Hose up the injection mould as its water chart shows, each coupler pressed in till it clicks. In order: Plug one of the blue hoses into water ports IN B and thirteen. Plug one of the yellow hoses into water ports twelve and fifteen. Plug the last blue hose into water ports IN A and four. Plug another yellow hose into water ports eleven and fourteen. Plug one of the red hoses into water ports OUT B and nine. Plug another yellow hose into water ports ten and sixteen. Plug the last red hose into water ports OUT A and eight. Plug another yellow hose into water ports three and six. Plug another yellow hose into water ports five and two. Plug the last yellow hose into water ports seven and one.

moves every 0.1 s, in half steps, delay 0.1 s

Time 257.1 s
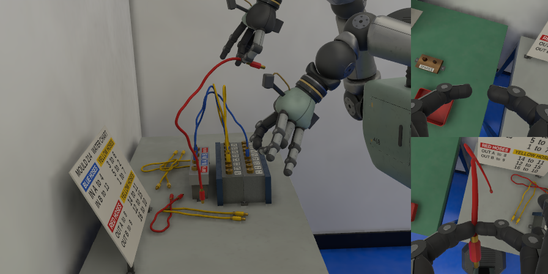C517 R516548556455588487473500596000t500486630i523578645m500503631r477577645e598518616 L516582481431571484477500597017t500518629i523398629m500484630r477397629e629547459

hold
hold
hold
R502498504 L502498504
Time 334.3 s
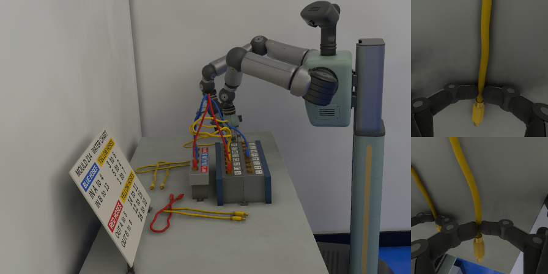C517 R508673829527591468498534594000t500489629i523584642m500507632r477584643e560577856 L521683803510599495498505600003t500512627i523401633m500492629r477407637e526574739

R502488494504500504500 L500494490500502500500t500492497i500507505m500514492r500504503
R500468492510502510500 L497468482502504504500t500487493m500522485
R500446490517506517500 L493436474504504510500t500484490i500507505m500525480r500504502
R502430488525508523500 L489408466504506512500t500484489i500507504m500525480r500501500
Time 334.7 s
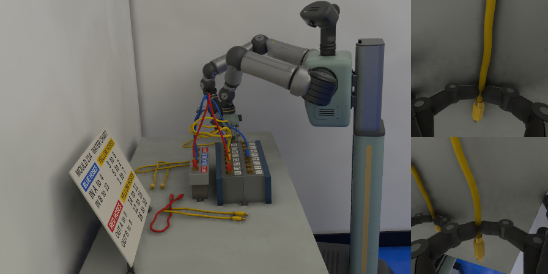C517 R507670828524593471498531595000t500489629i523581644m500507632r477584643e562574857 L520681801509599495500505600000t500511627i523407637m500493629r477410640e526572738

R502420492527510527500 L488394458505508514500i500507504r500501500
R498420498527510527500t500515490i500498501m500475480r500504497 L488392450503508514500t500485491i500506503m500523483r500504502
R496420500525510525500t500511493i500496502m500480485r500503498 L486394449503508514500t500488493i500507504m500519487r500507504e522422439
R496416494521512523500t500508495m500484489 L478394449503510514500t500492496i500507504m500514492r500507504e528424437
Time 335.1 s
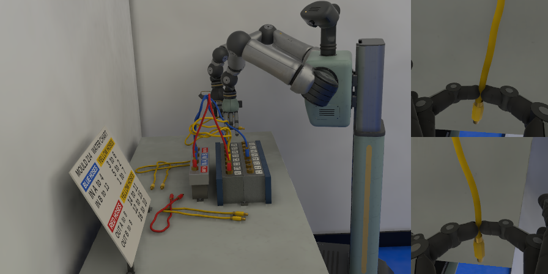C517 R507655827504599488500512599000t500489629i523578645m500507632r477583643e571563862 L517660793499600497504503600000t500510627i523415642m500494629r477414641e527556725

R501412484515514519500i500499500r500505497 L472396449502510512500m500513493
R505408472509514514500t500509495i500501499e525446481 L466396453500512510500i500502501m500513492
R507408464504514512500i500502499e527440473 L460400458500512512500r500501500
R506410462503516516500e529448477 L458404456503512516500i500499499
